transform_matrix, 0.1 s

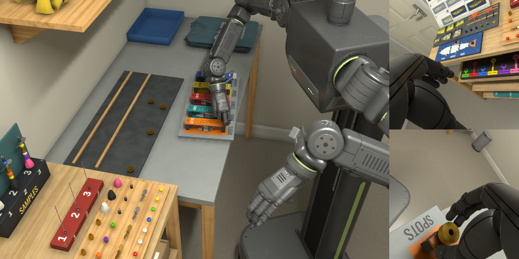R 270 -268 888, -1 -1 -100, 3 100 -1, 32, tips 12 17 104, 20 61 105, 6 62 105, -9 34 50, -18 33 45. L 380 389 1207, 0 0 -100, -99 -17 0, 81, tips 13 10 103, 18 -89 104, 3 -90 105, -11 -90 102, -24 -88 86. Base. Camera 668 915 1963, -17 -72 -67, -97 25 -2
right matrix: -1.000 0.026 -0.008 0.270 0.026 1.000 -0.006 -0.268 0.008 -0.006 -1.000 0.888; gripper: 0.032; thumb: 0.012 0.017 0.104; index: 0.020 0.061 0.105; middle: 0.006 0.062 0.105; ring: -0.009 0.034 0.050; little: -0.018 0.033 0.045
left matrix: 0.171 -0.985 -0.001 0.380 -0.985 -0.171 0.003 0.389 -0.003 0.001 -1.000 1.207; gripper: 0.081; thumb: 0.013 0.010 0.103; index: 0.018 -0.089 0.104; middle: 0.003 -0.090 0.105; ring: -0.011 -0.090 0.102; little: -0.024 -0.088 0.086
base: 0.000 0.000 0.000

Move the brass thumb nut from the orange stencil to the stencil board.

right matrix: -0.959 0.284 -0.002 0.270 0.284 0.959 0.004 -0.268 0.004 0.003 -1.000 0.889; gripper: 0.033; thumb: 0.012 0.016 0.104; index: 0.020 0.062 0.105; ring: -0.009 0.033 0.054; little: -0.018 0.033 0.047
left matrix: 0.171 -0.985 -0.002 0.381 -0.985 -0.171 0.003 0.389 -0.003 0.001 -1.000 1.207
